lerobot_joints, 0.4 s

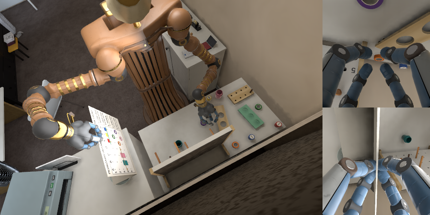R joints 96 104 -60 111 127 -106 -14, 440 -496 1351, 1 21 -98, 75 65 15, 3, tips 0 -10 178, 12 0 178, 0 12 178, -11 0 178. L joints 74 38 -111 135 6 -98 20, 574 187 876, 57 10 -82, -73 52 -45, 29, tips 0 24 179, 24 0 179, 0 -24 179, -24 0 179. Torso joints 354. Base. Camera 854 -187 2141, -43 7 -90, 48 86 -17
{"right_j1.pos": 95.7, "right_j2.pos": 103.9, "right_j3.pos": -59.8, "right_j4.pos": 110.8, "right_j5.pos": 126.7, "right_j6.pos": -105.8, "right_j7.pos": -14.2, "right_grip.pos": 1, "right_thumb_x.pos": 0.0, "right_thumb_y.pos": -10.5, "right_thumb_z.pos": 178.3, "right_index_x.pos": 12.2, "right_index_y.pos": 0.4, "right_index_z.pos": 178.3, "right_middle_x.pos": 0.5, "right_middle_y.pos": 11.8, "right_middle_z.pos": 178.5, "right_ring_x.pos": -11.1, "right_ring_y.pos": -0.2, "right_ring_z.pos": 178.1, "left_j1.pos": 74.3, "left_j2.pos": 37.6, "left_j3.pos": -110.5, "left_j4.pos": 134.9, "left_j5.pos": 5.7, "left_j6.pos": -97.9, "left_j7.pos": 20.2, "left_grip.pos": 15, "left_thumb_x.pos": 0.0, "left_thumb_y.pos": 24.2, "left_thumb_z.pos": 179.0, "left_index_x.pos": 23.9, "left_index_y.pos": -0.1, "left_index_z.pos": 179.2, "left_middle_x.pos": 0.3, "left_middle_y.pos": -23.9, "left_middle_z.pos": 178.6, "left_ring_x.pos": -23.9, "left_ring_y.pos": 0.2, "left_ring_z.pos": 179.1, "t1.pos": 353.8, "forward.pos": 0.0, "left.pos": 0.0, "turn_left.pos": 0.0}

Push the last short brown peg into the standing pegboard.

{"right_j1.pos": 95.7, "right_j2.pos": 103.9, "right_j3.pos": -59.8, "right_j4.pos": 110.6, "right_j5.pos": 126.7, "right_j6.pos": -105.9, "right_j7.pos": -14.3, "right_grip.pos": 0, "right_thumb_x.pos": -1.0, "right_thumb_y.pos": 5.6, "right_thumb_z.pos": 168.2, "right_index_x.pos": -4.9, "right_index_y.pos": -10.6, "right_index_z.pos": 167.2, "right_middle_x.pos": -8.5, "right_middle_y.pos": -7.1, "right_middle_z.pos": 166.5, "right_ring_x.pos": 8.9, "right_ring_y.pos": 4.9, "right_ring_z.pos": 165.1, "left_j1.pos": 83.1, "left_j2.pos": 41.9, "left_j3.pos": -103.5, "left_j4.pos": 133.2, "left_j5.pos": 22.2, "left_j6.pos": -97.9, "left_j7.pos": 13.4, "left_grip.pos": 15, "left_thumb_x.pos": 0.0, "left_thumb_y.pos": 24.3, "left_thumb_z.pos": 179.0, "left_index_x.pos": 24.0, "left_index_y.pos": 0.0, "left_index_z.pos": 179.2, "left_middle_x.pos": 0.3, "left_middle_y.pos": -23.3, "left_middle_z.pos": 178.8, "left_ring_x.pos": -24.2, "left_ring_y.pos": 0.2, "left_ring_z.pos": 179.2, "t1.pos": 353.9, "forward.pos": 0.0, "left.pos": 0.0, "turn_left.pos": 0.0}
